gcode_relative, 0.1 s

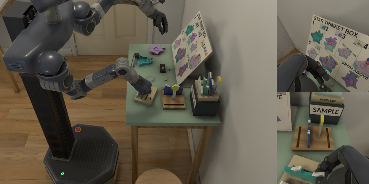R 425 47 89, -6 42 -90, 94 -28 -20, 2, tips 15 37 125, 24 53 126, 5 54 125, -10 42 56, -22 42 51. L 498 293 302, 35 -33 -88, -40 -90 18, 13, tips 15 -33 124, 24 -60 126, 6 -61 125, -10 -40 66, -22 -39 59. Base. Camera 513 -965 1103, -8 70 -71, 99 13 1

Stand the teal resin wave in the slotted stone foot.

T1 G91 G1 X0.0 Y0.8 Z-1.1 A-0.2 B-0.4 C-0.9 S0.0
T2 G91 G1 X0.0 Y0.0 Z0.0 A0.0 B0.0 C0.0 S13.0
